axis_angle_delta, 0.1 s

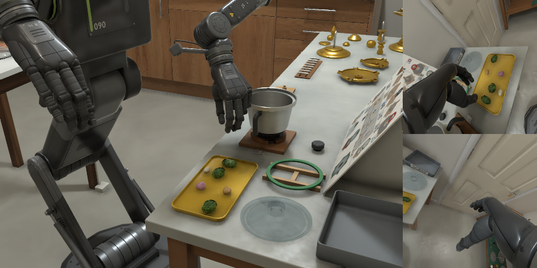R 424 -380 319, 0 0 -100, 100 0 0, 96, tips 15 -12 123, 21 106 124, 4 106 125, -13 107 122, -28 104 102. L 421 31 139, -1 0 -100, -91 42 1, 31, tips 15 -24 125, 24 -70 125, 6 -69 125, -10 -40 66, -22 -39 60. Base. Camera 991 -700 584, -59 67 -46, 76 65 -3

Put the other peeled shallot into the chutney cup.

right position: 0.0 0.0 0.0
left position: 0.0 -5.0 -2.3; rotation: 0.01 -0.11 0.99 4.0; thumb: 0.0 0.0 0.0; middle: 0.0 0.0 0.1; ring: 0.0 0.0 0.0; little: 0.0 0.0 -0.1
base: 0.0 0.0 0.0
